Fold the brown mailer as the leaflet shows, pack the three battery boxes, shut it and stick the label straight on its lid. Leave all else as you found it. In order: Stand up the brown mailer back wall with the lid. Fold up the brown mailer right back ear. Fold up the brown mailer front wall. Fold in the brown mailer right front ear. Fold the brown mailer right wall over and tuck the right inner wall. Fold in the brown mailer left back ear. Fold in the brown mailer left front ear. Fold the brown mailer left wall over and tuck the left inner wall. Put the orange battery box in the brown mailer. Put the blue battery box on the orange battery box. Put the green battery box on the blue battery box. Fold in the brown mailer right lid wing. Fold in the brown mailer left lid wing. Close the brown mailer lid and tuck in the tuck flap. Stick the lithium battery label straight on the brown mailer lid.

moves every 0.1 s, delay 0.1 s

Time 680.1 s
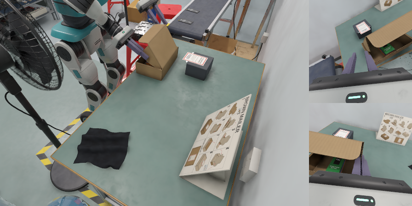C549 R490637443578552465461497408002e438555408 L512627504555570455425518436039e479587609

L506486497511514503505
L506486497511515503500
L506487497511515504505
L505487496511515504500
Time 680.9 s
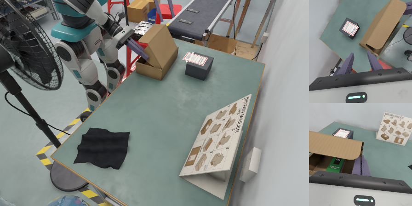C549 R490637443578552465461497408002e438555408 L516616500528589463404523482053e495574596

L491496482512514503500
L487498478511514503500
L484500475511514503503
L484500474511514503500
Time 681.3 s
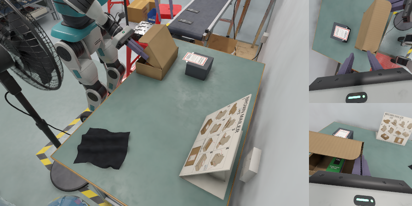C549 R490637443578552465461497408002e438555408 L512615492516595474402519508053e501571579

L484500474511514503500
L484500474511514503500
L484500474511514503500
L484500474511514503500e496484453
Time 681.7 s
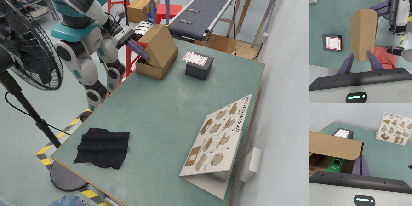C549 R490637443578553465461497408002e438555409 L505615480507599489406510531056e502567558

L487499479509511503500e496482463
L493499489504506501500e498489482
hold
hold
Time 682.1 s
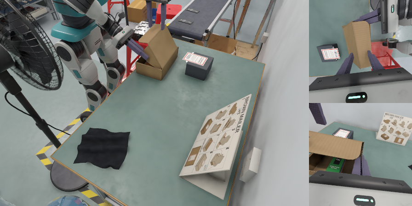C549 R490637443578552465461497408002e438555408 L500615473503600499411503544056e501562548

hold
L499505501500499500496
L498510501500499500492
L497513501
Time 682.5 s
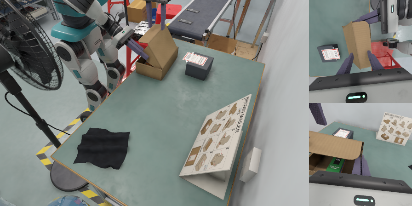C549 R490637443578553465461497408002e438555408 L500616473503600499410504544056e501563548

R500500500500500500514 L497512501
L498507501
hold
hold
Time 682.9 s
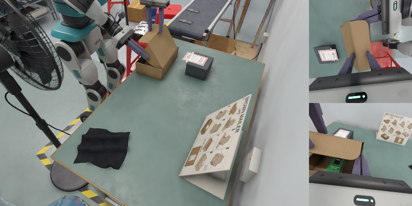C549 R490637443578553465461497408003e438555408 L499620473503600498410504544048e501565549

hold
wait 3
R499500501
R488502505e495511497
R477504510e487525493
